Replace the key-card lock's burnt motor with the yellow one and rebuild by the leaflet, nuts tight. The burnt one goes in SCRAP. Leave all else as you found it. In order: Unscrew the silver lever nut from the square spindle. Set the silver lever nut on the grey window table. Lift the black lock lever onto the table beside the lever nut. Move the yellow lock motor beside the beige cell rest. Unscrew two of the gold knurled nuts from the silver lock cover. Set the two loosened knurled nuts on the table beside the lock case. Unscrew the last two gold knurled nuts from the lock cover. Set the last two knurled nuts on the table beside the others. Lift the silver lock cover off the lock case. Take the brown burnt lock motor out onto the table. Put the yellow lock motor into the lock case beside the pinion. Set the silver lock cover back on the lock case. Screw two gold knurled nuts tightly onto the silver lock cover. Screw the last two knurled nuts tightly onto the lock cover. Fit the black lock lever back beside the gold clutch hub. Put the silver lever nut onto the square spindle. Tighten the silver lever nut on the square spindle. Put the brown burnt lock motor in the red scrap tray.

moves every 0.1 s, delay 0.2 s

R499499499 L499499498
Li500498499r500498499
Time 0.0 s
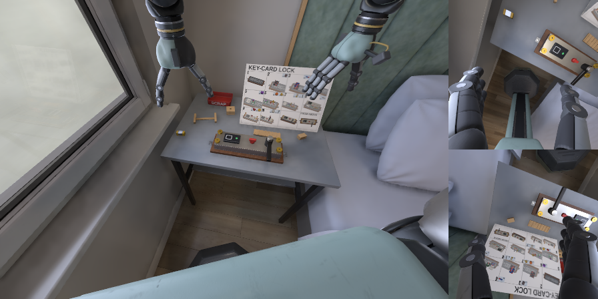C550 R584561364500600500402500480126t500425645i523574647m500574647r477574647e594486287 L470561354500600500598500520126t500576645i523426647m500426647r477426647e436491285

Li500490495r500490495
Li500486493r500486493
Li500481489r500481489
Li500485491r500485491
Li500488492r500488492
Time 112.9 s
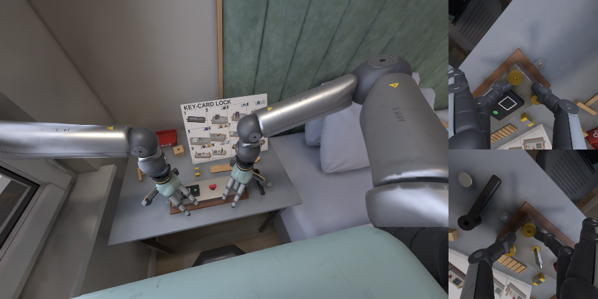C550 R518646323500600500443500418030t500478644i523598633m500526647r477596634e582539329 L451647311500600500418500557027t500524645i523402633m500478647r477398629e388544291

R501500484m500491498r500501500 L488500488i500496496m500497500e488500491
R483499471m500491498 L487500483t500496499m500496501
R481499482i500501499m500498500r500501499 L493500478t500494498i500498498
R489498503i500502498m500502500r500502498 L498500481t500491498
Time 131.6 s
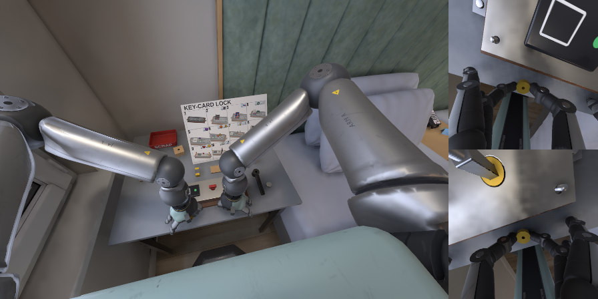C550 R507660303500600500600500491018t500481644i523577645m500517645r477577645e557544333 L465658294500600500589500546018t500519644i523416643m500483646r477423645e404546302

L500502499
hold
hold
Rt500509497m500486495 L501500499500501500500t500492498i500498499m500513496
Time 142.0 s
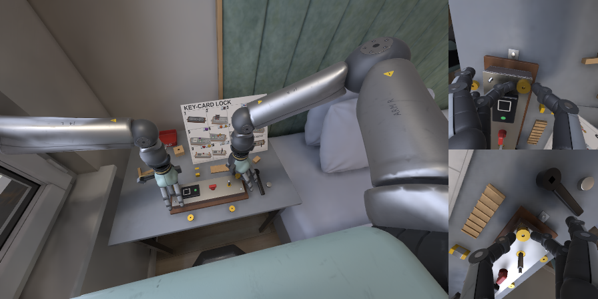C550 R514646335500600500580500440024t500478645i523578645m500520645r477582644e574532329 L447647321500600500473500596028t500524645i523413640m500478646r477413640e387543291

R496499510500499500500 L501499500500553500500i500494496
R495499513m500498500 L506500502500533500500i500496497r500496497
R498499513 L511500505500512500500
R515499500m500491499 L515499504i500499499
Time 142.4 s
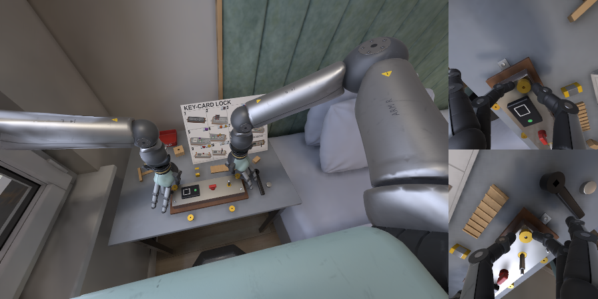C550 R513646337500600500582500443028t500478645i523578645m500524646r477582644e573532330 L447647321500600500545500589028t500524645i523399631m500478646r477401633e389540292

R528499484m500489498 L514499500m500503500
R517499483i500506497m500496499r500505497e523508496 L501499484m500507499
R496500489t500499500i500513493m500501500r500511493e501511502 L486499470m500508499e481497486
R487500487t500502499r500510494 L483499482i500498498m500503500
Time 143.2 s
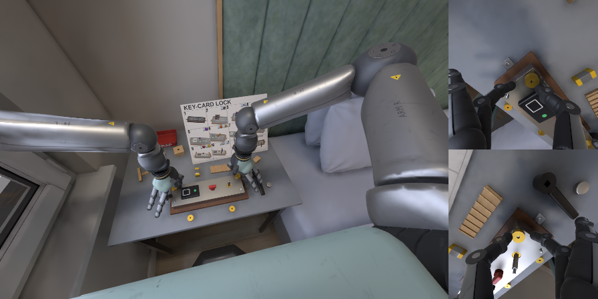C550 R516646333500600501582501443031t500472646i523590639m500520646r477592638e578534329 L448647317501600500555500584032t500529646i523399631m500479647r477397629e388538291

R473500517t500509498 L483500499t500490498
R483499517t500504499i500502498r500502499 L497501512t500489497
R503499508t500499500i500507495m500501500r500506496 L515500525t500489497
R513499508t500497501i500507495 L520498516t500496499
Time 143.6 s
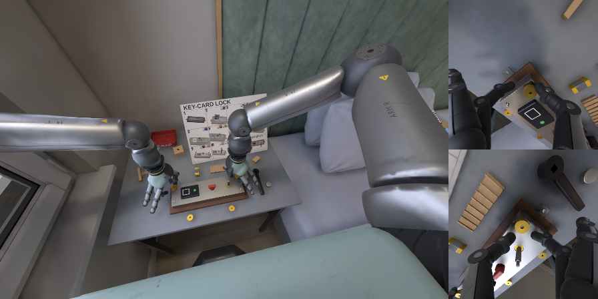C550 R510646333500600500582500443025t500479644i523590639m500521646r477593637e571535330 L441647320500600500554500584032t500529646i523399631m500478647r477397629e384538288

R513500513m500497500 L513499497t500502501
R506499517 L510500489t500504501
R502498514m500492499 L513499490
R516499500m500490498 L517499495m500506499
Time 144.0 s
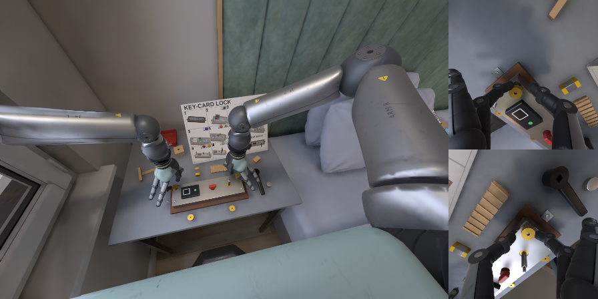C550 R512646337500600500582500443032t500478644i523597634m500527647r477597634e573535330 L446647325499600499554501584027t500520644i523399631m500475647r477397629e390539293

R529499485m500489497e528495492 L516499497
R518499483i500502499m500496499r500503498 L502499484m500509498
R496499489i500503497m500502500r500504497 L486499471m500509498e480499486
R485500487i500502498m500503501r500504497 L483500482m500502499e483497488
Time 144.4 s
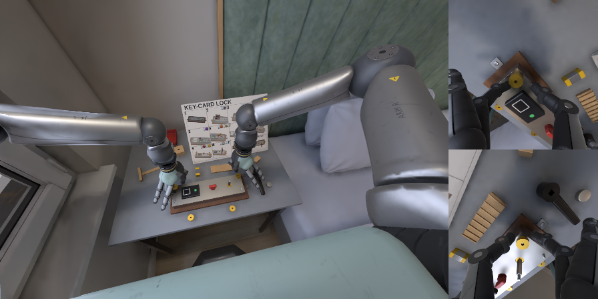C550 R519646337500600500582500443025t500477645i523597634m500519646r477597634e580534328 L452647322500600499555501584032t500523645i523399631m500473648r477397629e394539295

R485500482 L488500501m500499501
R494500478t500505499i500502498 L490500508t500494499m500498501
R500500482t500507498i500502498m500501500 L486499508t500494499
R487500499t500508498i500502498 L482500502t500492498m500499500
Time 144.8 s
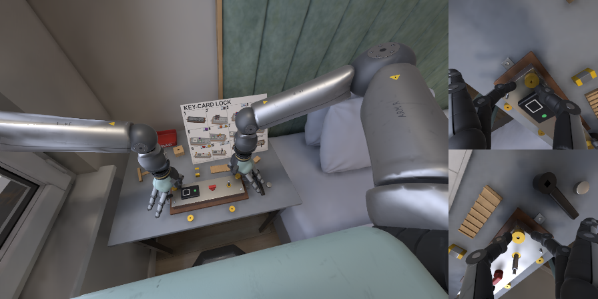C550 R516646333500600501582500443032t500472646i523597634m500521646r477600631e578534329 L448647316501600500555500584030t500528646i523399631m500480646r477397629e388539291

R473500516t500509498i500502498 L482500500t500491498
R482499516t500504499i500502498 L497501513t500489498
R502499509t500499500i500503497r500501499 L515500525t500489498
R513499509 L520499515t500496499
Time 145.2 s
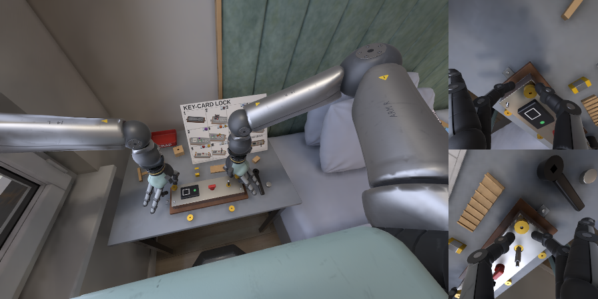C550 R510646333500600500582500443027t500478644i523594636m500522647r477601631e571535330 L441647320500600500554500584032t500529646i523399631m500478647r477397629e384539288

R513499513t500498501i500505496 L513498496t500502500
R506499516m500494499 L510499489
R502499514m500492498 L513499490m500504499
R515499499m500490498 L516499496t500502501m500506499
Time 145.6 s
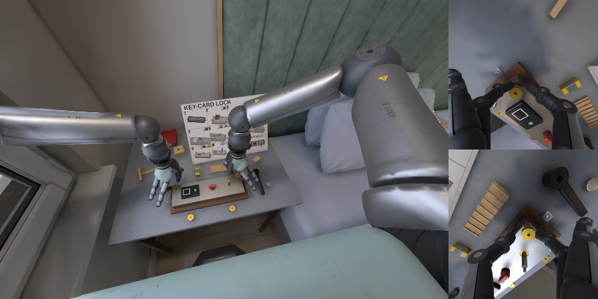C550 R512646337500600500582500443033t500477644i523593637m500527648r477602630e573535330 L446647325499600499554501584028t500520644i523399631m500475647r477397629e390539293

R528499484i500504497m500490498 L515499498m500507499
R517499483m500497500 L502499484m500509498e496498497
R497499489i500504497m500501501 L486499470m500510498
R486500487t500503499i500504496m500503501 L482500482m500503500
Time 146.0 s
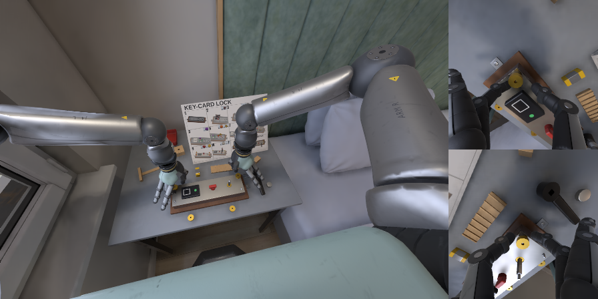C550 R519646337500600500582500443026t500476645i523596635m500520646r477602630e580535328 L452647322500600499554501584033t500523645i523399631m500473648r477397629e394540295

R486500482t500504499i500504496 L487501500t500497499m500498500
R495500479t500506498e493499502 L490500508t500494498
R502500480t500507498i500502498 L487499509t500494498m500498500
R504500487t500509498 L490500505t500492498
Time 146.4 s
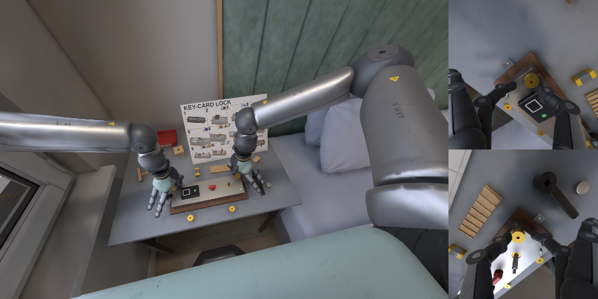C550 R516646333500600501582500443032t500471646i523598633m500521647r477602630e578535329 L448647316501600500555500584030t500528646i523399631m500480646r477397629e388539291

Rt500509498i500505496 L495500500t500491498
R501499499500500500500t500507498 Lt500490498
Rt500505499 Lt500490497
Ri500503497 Lt500489497
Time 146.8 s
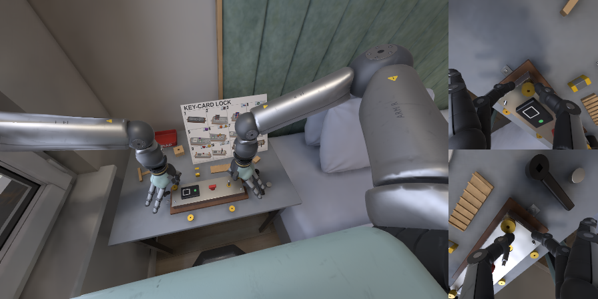C550 R516646328500600500582500443027t500477645i523597634m500522647r477602630e577535329 L444647320500600500554500584032t500528646i523399630m500479646r477397629e387539290

R497499501t500501500 L497500497t500489497
R483499511i500502498 L490500495t500489497
R471499521t500498501i500502498 L486500496t500488497
R483500518t500496501 L499500511t500487497
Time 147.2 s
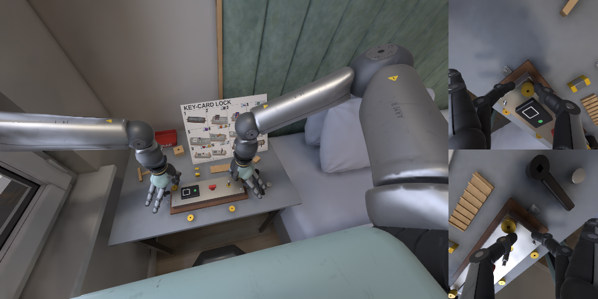C550 R516646328500600500582500443023t500481644i523600631m500522647r477602630e577535329 L444647320500600500554500584030t500527645i523399630m500478646r477397629e386539290

R503500508t500496501r500501499 L516500524t500488497
R513499508t500496501m500498499 L519498515t500498500
R514500513m500497499 L513498497t500505501
R506499517 L510499489t500507502
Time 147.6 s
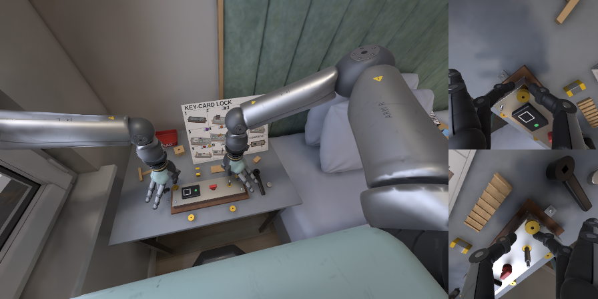C550 R510646334500600500582499443028t500479644i523599632m500524647r477602630e573535331 L445648325500600500554500584020t500517643i523399630m500478646r477397629e390539292

R502499514m500492498 L513500490
R515499499m500491498 L516500495t500504501m500506499
R529499483m500490498e526496492 L515499497m500507499
R518499483m500496499 L503499484m500509498e496498497
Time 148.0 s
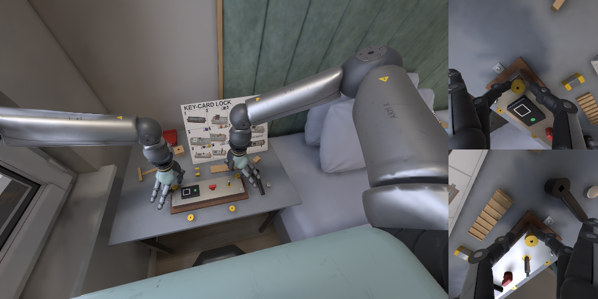C550 R513646340500600500582500443033t500477645i523599632m500528648r477603629e574535330 L449647323500600499554501584031t500521644i523399630m500473647r477397629e391540294

R496499489i500504496m500501501 L487499471m500509498
R485499487t500503499 L483499483m500502500
R486499482t500504499m500502501 L487501500m500498501
R495500479t500506498 L490500508t500494499
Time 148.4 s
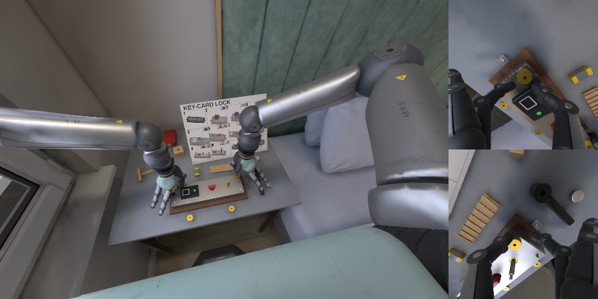C550 R518646335500600501582501443029t500473646i523599632m500519646r477603629e579534328 L449647317500600500554500584029t500526646i523399630m500480646r477397629e388539292

R499500482t500508498m500501500 L486499508
R487500499t500509498 L481500503t500492498
R473500516t500509498 L482500500t500491498
R483500516t500504499 L498501513t500489497
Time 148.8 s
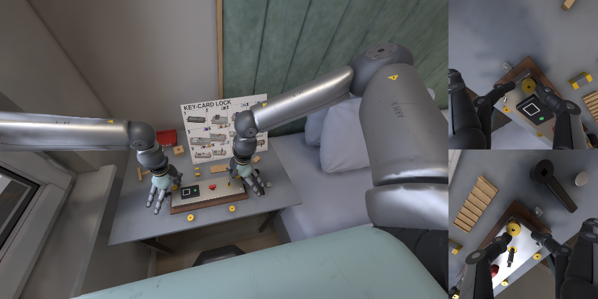C550 R515646329500600501582501443032t500472646i523599632m500521647r477603629e577534329 L445647319500600500555500584033t500529646i523399630m500479647r477397629e387539290

R503499508t500499501 L515500525t500489497
R513499509t500497501 L520498516t500496499
R513500513m500498499 L513498497t500502501
R506499516 L510500488t500504501
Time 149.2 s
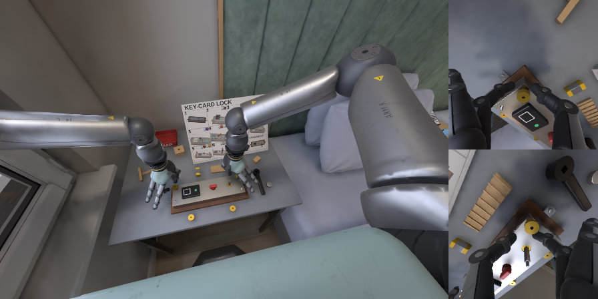C550 R510646334500600500582500443027t500479644i523599632m500524647r477603629e573535331 L445647325500600500554500584025t500521644i523399630m500478647r477397629e390539292

R502498514m500493498 L513500489m500504499
R515498500m500491498 L516499495m500506499
R529499484m500490498e526495492 L515499498m500507498
R517500483m500496499e514497496 L502499484m500509498e496498497
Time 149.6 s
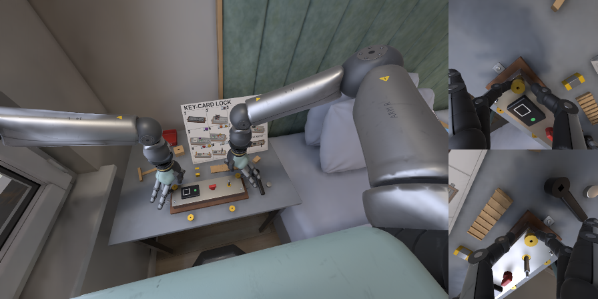C550 R513646340500600500582500443034t500477645i523599632m500528648r477603629e574535330 L449647323500600499554501584031t500522644i523399630m500473648r477397629e391540294

R495499490m500501500 L486499470m500509498e481497486
R486499487 L483500482m500502500
R486500482t500504499m500502501 L488501501m500498501
R494500478 L490500508t500494499
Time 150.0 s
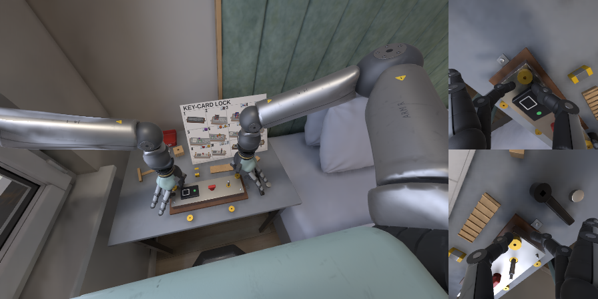C550 R518646336500600501582501443029t500474646i523599632m500520646r477603629e579534328 L449647316500600500554500584029t500527645i523399630m500480646r477397629e388539292

R499500482t500508498 L486499508t500493499m500498500
R487500499t500509498 L482499503t500492499
R473500516t500509498 L482500500t500490498
R483499516t500504499 L497501513t500489498
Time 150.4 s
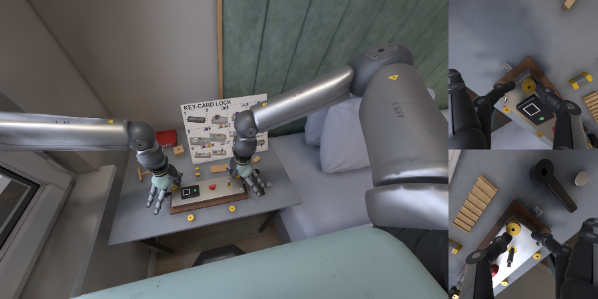C550 R515646329500600501582501443032t500472646i523599632m500522647r477603629e577534329 L445647319500600500555500584033t500529646i523399630m500478647r477397629e387539290

R503499509t500499500 L515500525t500489497
R513499509t500497501 L520498515t500496499
R513499513 L513498497t500502500
R506499516m500495498 L510499488t500504501
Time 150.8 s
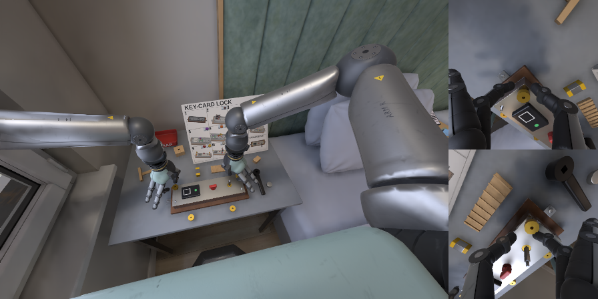C550 R510646334500600500582499443027t500479644i523599632m500524647r477603629e573535331 L445647325500600500554500584025t500521644i523399630m500478646r477397629e390539292

R502499514m500493498 L513500489m500504500
R515499500m500491498e512498497 L516500496m500506499
R528499484m500490498e524497493 L515499498m500507499
R517499483m500496499e515497495 L502499484m500509498
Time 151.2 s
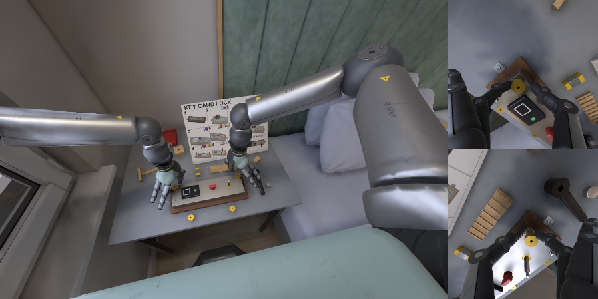C550 R513646340500600500582500443033t500477645i523599632m500528647r477603629e574535330 L449647323500600500554501584031t500522645i523399630m500473647r477397629e391540294

R496500490m500501500 L486499470m500509498e479498485
R484499493t500503499 L482499482m500502499e484497488
R482499494t500504499m500502501 L488500501m500499500
R489499496t500505499 L496500511t500494499m500497501
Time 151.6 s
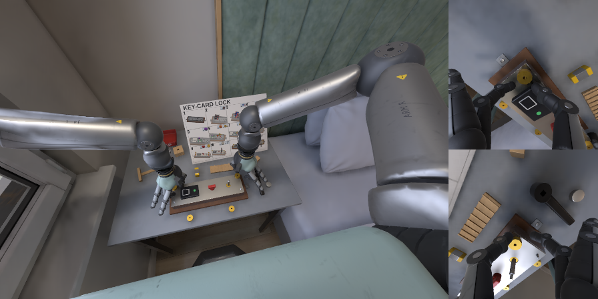C550 R518646335500600501582501443029t500473646i523599632m500520646r477603629e579533328 L449647316500600500554500584029t500527646i523399630m500480646r477397629e388539292

R497500499t500503499 L498499514t500493499
Rt500501500 L499500509t500493498
hold
Rt500499500 L500499500t500499500
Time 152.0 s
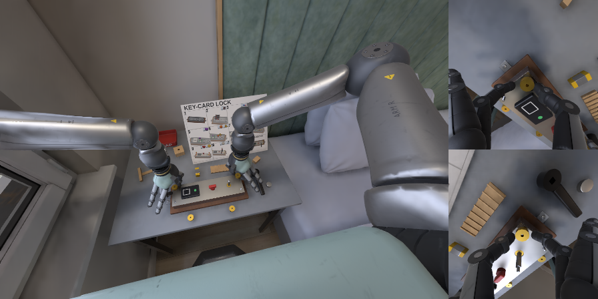C550 R514646335500600500582500443027t500477645i523599632m500522647r477603629e575534330 L447647320500600500554500584029t500525645i523399630m500478647r477397629e389539292

Lt500501500
hold
Lt500501500
R500500500
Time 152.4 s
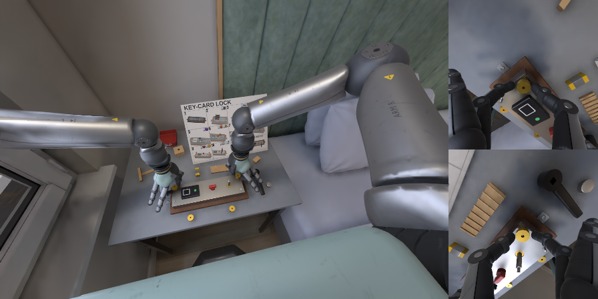C550 R514646335500600500582500443028t500476645i523599632m500522647r477603629e575534330 L447647321500600500554500584027t500523645i523399630m500478647r477397629e389539292

hold
hold
hold
R498500504 L505499502
R495500510 L511499505
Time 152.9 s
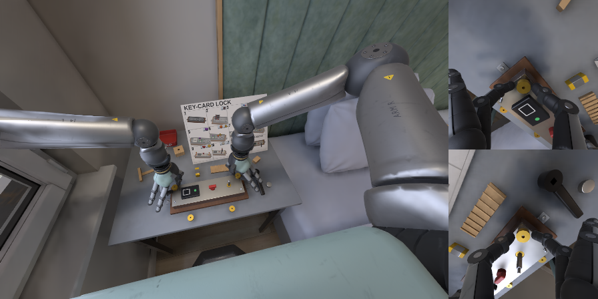C550 R514646335500600500582500443028t500476645i523599632m500522647r477603629e575534330 L447647321500600500554500584027t500523645i523399630m500478647r477397629e389539292

R495499514 L515500505
R500499514 L514500501m500503499
R515499500 L501499484m500506498
R528499484m500493498 L486499470m500508498
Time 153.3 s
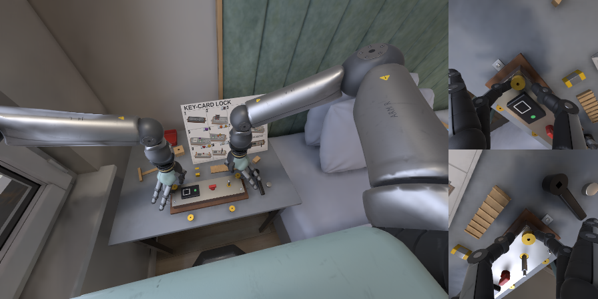C550 R513646339500600500582500443033t500476645i523599632m500527648r477603629e574535330 L451647322500600499554501584033t500523645i523399630m500473648r477397629e392540295

R517498482m500497499 L484499481m500503499
R495498489m500499500 L490499500
R486500488m500501500 L490500509t500495499m500499500
R487500483t500504499 L485500509t500494499m500499501
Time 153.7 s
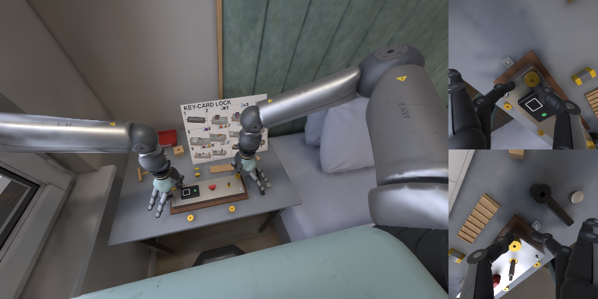C550 R520646336500600501582501443029t500474645i523599632m500521646r477603629e581534328 L448647316500600500554500584031t500528646i523399630m500479646r477397629e387540291

R494500479t500507499 L481500502e492497493
R498499480t500509498 L482499499t500492499
R486499498t500510498 L499499512t500491498
R474499517t500509498 L517500526t500491498
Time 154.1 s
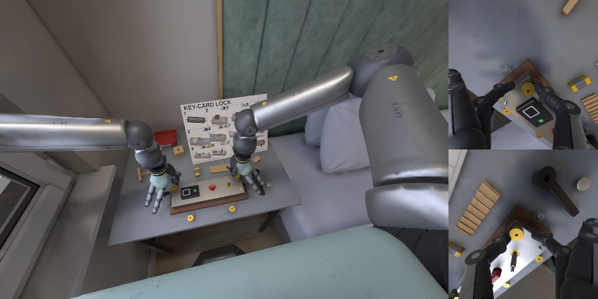C550 R516646331500600501582501443034t500470646i523599632m500522646r477603629e577535329 L443647319500600500554500584033t500529646i523399630m500478647r477397629e386539289

R485500518t500503499 L518500517t500496499
R504501510t500499500 L511500497t500501500
R512499508t500497501 L510498487t500503500
R512499513m500497500 L514499488m500503499
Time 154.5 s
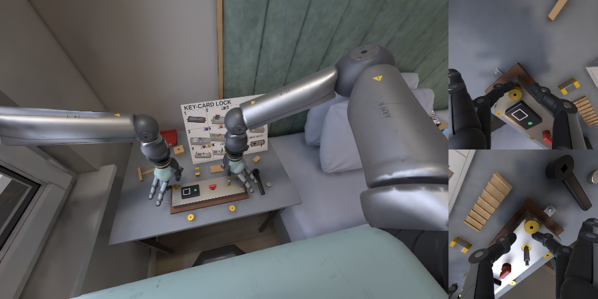C550 R509646334500600500582500443026t500479644i523599632m500523646r477603629e571535331 L446647326500600499554501584026t500520644i523399630m500476647r477397629e391539293

R506500517m500494500e501496499 L517499496
R504500515m500492499e499498500 L515499499m500506498
R516499500m500490498e514497496 L500499485m500507498
R528499483m500491498e529497492 L485499471m500508498
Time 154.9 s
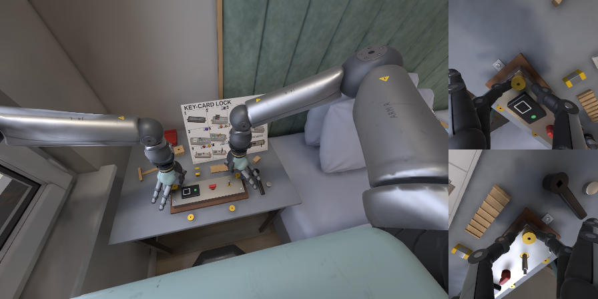C550 R513646339500600500582500443034t500477645i523599632m500528648r477603629e573535331 L451647323500600500554501584031t500523644i523399630m500474648r477397629e392540295

R515498481m500499500e515501496 L484499481m500502500
R495497488m500502500 L490498500t500498500m500499501
R487500488m500503500 L490500509m500498501
R487500483t500504499m500502500 L485500509t500494499
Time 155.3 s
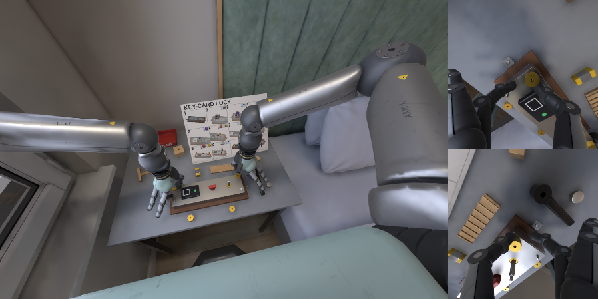C550 R520646336500600501582501443027t500474646i523599632m500519646r477603629e581534328 L448646316500600500554500584030t500528645i523399630m500480646r477397629e387539291

R494500479t500507498 L481500502
R498499480t500508498 L482500499t500492499
R486499497t500510497 L499499512t500491498
R474500516 L517499526t500491498
